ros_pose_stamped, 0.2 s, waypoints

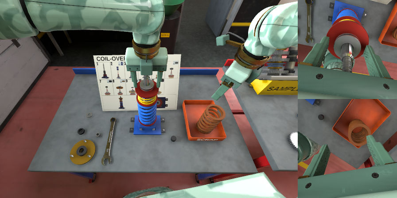R 394 -303 308, 9 7 -99, 64 -77 0, 70. L 455 -61 318, 1 0 -100, -17 -99 0, 66. Base. Head -10 53. Camera 149 -13 639, 59 -11 -80, -17 -98 0
right_pose: {position: {x: 0.3941, y: -0.3027, z: 0.3082}, orientation: {x: -0.938, y: -0.342, z: -0.052, w: 0.017}}
right_gripper: {position: 0.0700}
left_pose: {position: {x: 0.4546, y: -0.0606, z: 0.3176}, orientation: {x: -0.996, y: 0.086, z: -0.004, w: 0.001}}
left_gripper: {position: 0.0663}
base: {forward: 0.0000, left: 0.0000, turn_left: 0.000}
head: {pan: -0.176, tilt: 0.924}

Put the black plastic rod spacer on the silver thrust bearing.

right_pose: {position: {x: 0.3941, y: -0.3026, z: 0.3082}, orientation: {x: -0.938, y: -0.342, z: -0.052, w: 0.017}}
left_pose: {position: {x: 0.4541, y: -0.0606, z: 0.3331}, orientation: {x: -0.996, y: 0.086, z: -0.004, w: 0.001}}
head: {pan: -0.173, tilt: 0.926}
